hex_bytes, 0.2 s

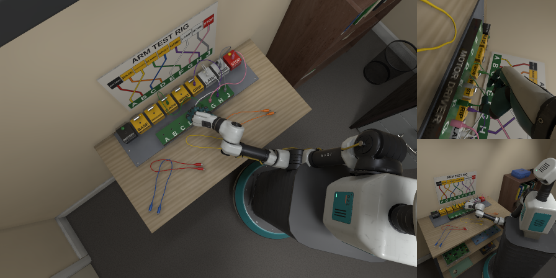R -45 993 334, -27 47 84, -96 -11 -25, 12, tips 17 28 106, 17 66 107, 7 44 68, -10 42 60, -22 40 54. Base. Camera 1096, 1 98 19, 100 -1 0

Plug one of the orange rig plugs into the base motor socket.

7896C37A37D4963723DFF8008008008008008007FE7F882A7FC7F782580380082F800800800
